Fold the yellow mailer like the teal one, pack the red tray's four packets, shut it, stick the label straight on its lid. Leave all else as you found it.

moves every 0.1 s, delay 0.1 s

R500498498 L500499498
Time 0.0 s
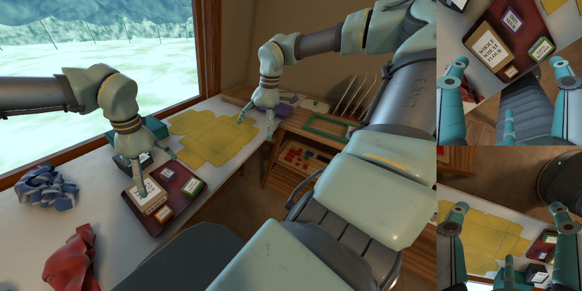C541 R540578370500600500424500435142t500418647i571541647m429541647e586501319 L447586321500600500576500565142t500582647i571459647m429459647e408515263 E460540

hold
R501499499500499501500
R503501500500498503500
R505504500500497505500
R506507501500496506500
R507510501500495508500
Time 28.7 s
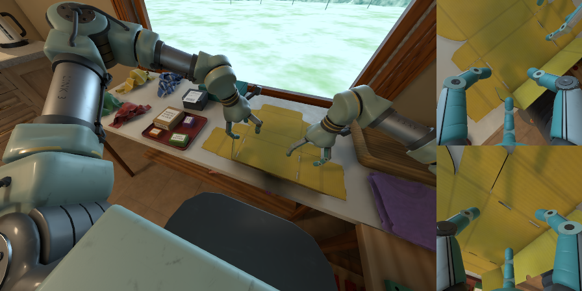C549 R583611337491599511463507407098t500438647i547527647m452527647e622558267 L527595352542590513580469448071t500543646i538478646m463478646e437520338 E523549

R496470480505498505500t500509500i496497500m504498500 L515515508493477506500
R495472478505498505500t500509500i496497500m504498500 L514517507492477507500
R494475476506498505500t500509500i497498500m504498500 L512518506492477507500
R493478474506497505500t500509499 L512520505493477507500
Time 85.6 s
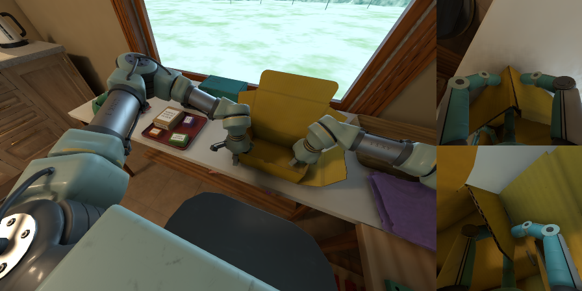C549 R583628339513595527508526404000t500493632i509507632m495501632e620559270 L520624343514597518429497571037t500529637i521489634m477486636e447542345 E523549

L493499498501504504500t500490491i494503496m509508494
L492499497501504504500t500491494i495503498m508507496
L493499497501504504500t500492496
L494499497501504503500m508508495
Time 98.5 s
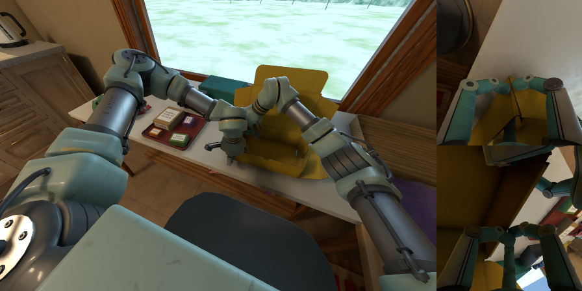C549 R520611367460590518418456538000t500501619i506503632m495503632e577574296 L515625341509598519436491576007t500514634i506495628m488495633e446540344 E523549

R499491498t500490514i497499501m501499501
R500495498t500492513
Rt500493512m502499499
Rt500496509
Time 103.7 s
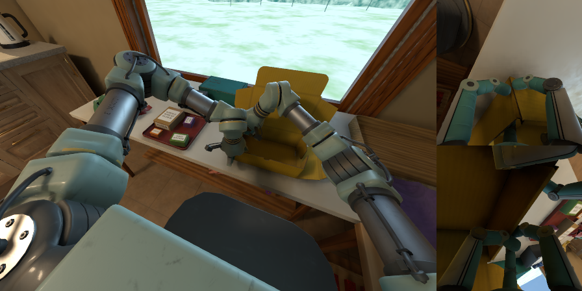C549 R522614368460589520418455536000t500510613i505505634m495505635e579577297 L515626342509598520435491576006t500514634i505497626m487496633e447542346 E523549

R501528498 L500509500
R501528498
R502528498 L500509500
L500509500
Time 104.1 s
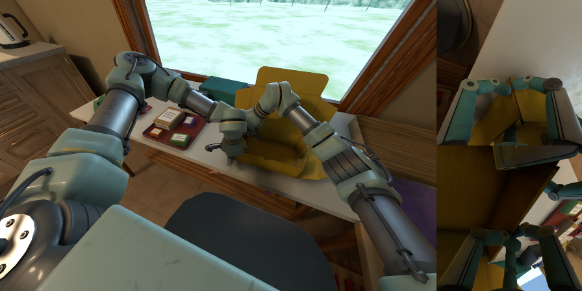C549 R522615368460589520418455536001t500510613i505506634m496506635e580577297 L515626343510598520435491576006t500514634i504497625m486496633e447542346 E523549

R501528498t500492515
hold
hold
Rm520485478
hold
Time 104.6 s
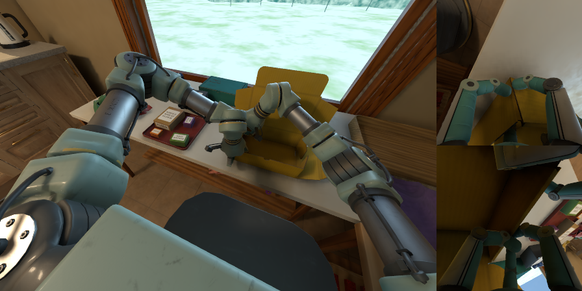C549 R523615368460589520418455536001t500511612i505506634m496506635e580577296 L515626343510598520435491576006t500514634i504497624m486496633e447542346 E523549

hold
Ri479485478
R501518499t500489518i483487483m517487483
R501502499t500476525i499497498m500496498
R501483498t500462529i522510507m478509507 Lt500491493i498502503m513504492
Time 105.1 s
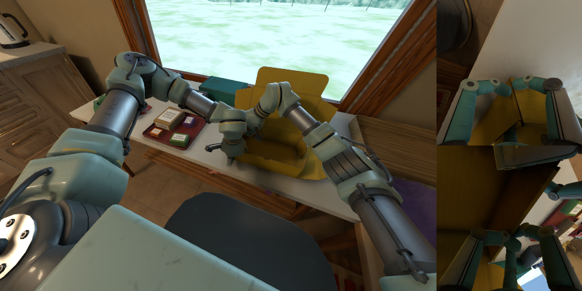C549 R523614367460589520418455536001t500510615i506506635m495506635e580576296 L515626342510598520436491576006t500514634i504497624m486496633e447542346 E523549

R503464497t500454528i530515508m469514508
R511453492t500455519i529515507m469516507
R525450483t500461507i517509503m483510503 Li496503498
R541454472501499500500t500486502i506504501m494504501
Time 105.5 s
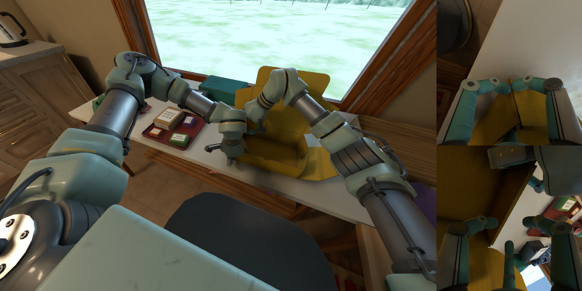C549 R526601364460590519418456537064t500459643i534520643m465520643e584568295 L515626341510598519435492576007t500513632i505497628m486494632e446542344 E523549

R553466465502498499500t500499500
R560476461503497499500t500506500
R562484460503497498500e555500464
R563488460503496498500
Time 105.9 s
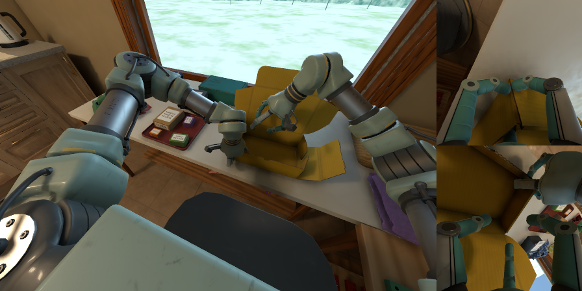C549 R547590350461590521416456533067t500458643i536521643m464521644e603565285 L515627341509598519435491576007t500513632i505497628m486495632e446542345 E523549

R563492460503496498500
R563493460503496498500
R563495459503497498500
R564496460503497498500
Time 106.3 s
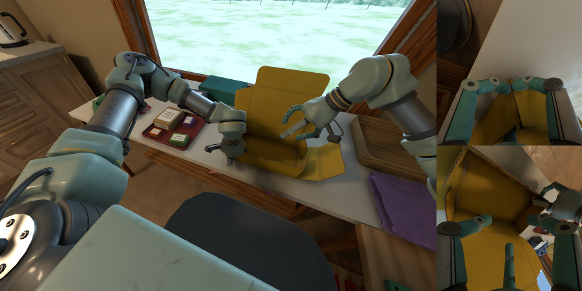C549 R567588338463590523414457528067t500459643i536521643m464521644e620565269 L515627341509598519435491576007t500513632i505497628m486495632e446542345 E523549

R564498460503497498500
R563500460503496498500
R563503460503496498500
R563506461503497498500
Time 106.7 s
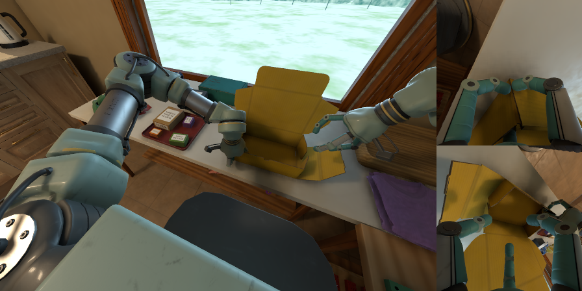C549 R591589323464590526412458522067t500459643i536521643m464521644e633564250 L514627341509598519435491576007t500513632i505497628m486495632e446542345 E523549

R563510461503497498500
R559518463502497498500
R554529466
R540540474501499499500
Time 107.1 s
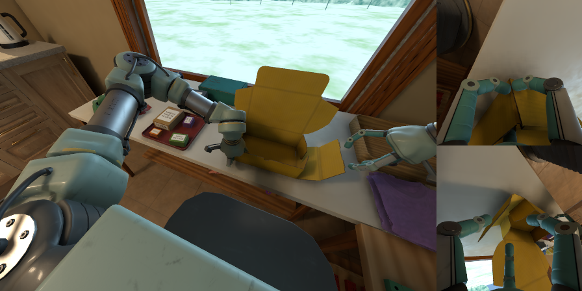C549 R610594312464590527411459519067t500459643i536521643m464521644e639565230 L514627342509598519435491576007t500513632i505497628m486495632e446542345 E523549

R520550485
R499546497501500499500
R482532505502500499500
R469509511503500498500
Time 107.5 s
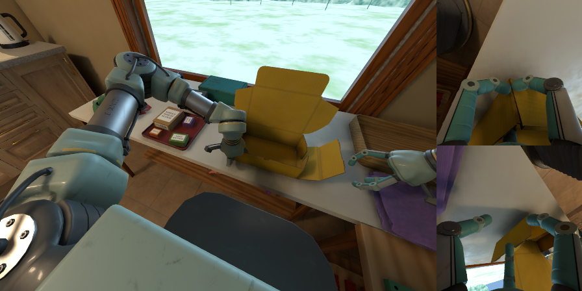C549 R613610309465589528411459518067t500459643i536521643m464521644e639571224 L514627342509598519435491576007t500513632i505497628m486495632e445542345 E523549

R460488514505500497500
R455478515506500497500
R453479516508500497500
R452486516508500497500
